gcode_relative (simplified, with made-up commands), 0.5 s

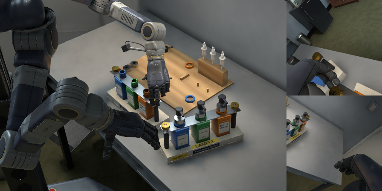R 271 -520 385, 0 0 -100, 98 20 0, 96, tips 15 -12 123, 21 106 124, 4 106 125, -13 107 122, -28 104 102. L 419 -63 142, 0 1 -100, 16 99 1, 33, tips 14 -23 125, 24 -71 125, 6 -71 126, -9 -40 63, -22 -40 56. Base. Camera 212 -1287 1160, 10 77 -63, 98 -19 -7

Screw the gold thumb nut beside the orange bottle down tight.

T1 G91 G1 X0.0 Y-0.5 Z-0.3
T2 G91 G1 X-0.1 Y-0.9 Z-0.2 A-0.2 B-0.2 C50.9 S33.1
T2 M100 (ring) -0.2 0.1 2.0
T2 M100 (little) -0.2 0.1 1.6
